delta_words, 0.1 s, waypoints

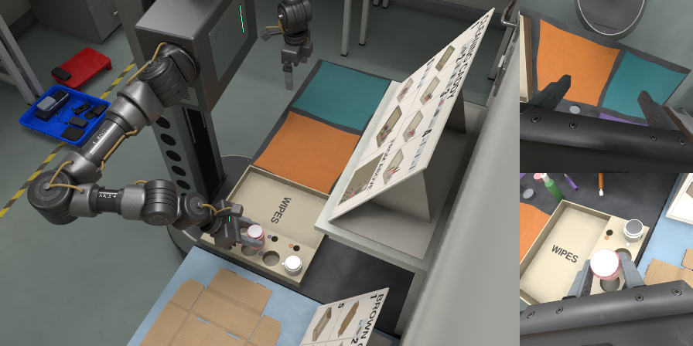R -102 1137 662, 68 73 10, 15 0 -99, 42. L 26 1039 1145, 0 100 0, 39 0 92, 110. Base. Camera 1253, -6 80 60, 100 8 0

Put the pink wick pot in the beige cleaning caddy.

R left 22 down 34 away 6 ccw 4 close 4 L right 0 B500500500
